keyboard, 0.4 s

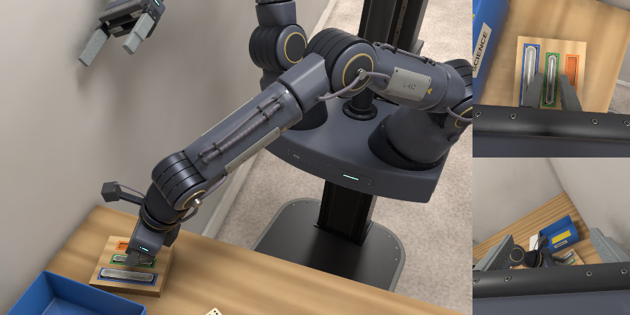R -217 344 670, -32 32 -89, -80 42 43, 110. L -189 656 492, -46 88 6, 13 0 99, 23. Camera 702, 0 65 76, 100 0 0

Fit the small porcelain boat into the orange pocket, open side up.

L> a5 f8 w1 x3
